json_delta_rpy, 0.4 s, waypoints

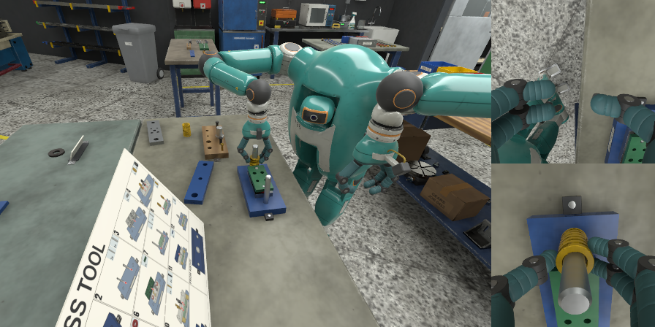R 364 -33 74, -1 -2 -100, -90 44 0, 27, tips 0 -22 145, 12 22 147, -12 21 146. L 348 330 176, 0 0 -100, 89 -45 0, 30, tips 0 24 130, 12 -23 131, -12 -23 131. Base. Camera 834 517 553, -51 -65 -57, -80 60 3

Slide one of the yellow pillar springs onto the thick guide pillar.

{"right": {"position": {"x": 0.3, "y": 0.0, "z": 1.3}, "rotation": {"roll": 0.0, "pitch": -0.1, "yaw": 0.0}, "grip": 0.29, "thumb": {"thumb_x": 0.0, "thumb_y": -5.5, "thumb_z": 0.1}, "index": {"index_x": 0.0, "index_y": 5.2, "index_z": 0.1}, "middle": {"middle_x": 0.0, "middle_y": 5.2, "middle_z": 0.0}}, "left": {"position": {"x": 0.0, "y": 0.1, "z": 0.0}, "thumb": {"thumb_x": 0.0, "thumb_y": 0.5, "thumb_z": -0.1}, "index": {"index_x": 0.0, "index_y": -0.4, "index_z": 0.1}, "middle": {"middle_x": 0.0, "middle_y": -0.6, "middle_z": -0.1}}, "base": {"forward": 0.1, "left": 0.0, "turn_left": 0.0}}
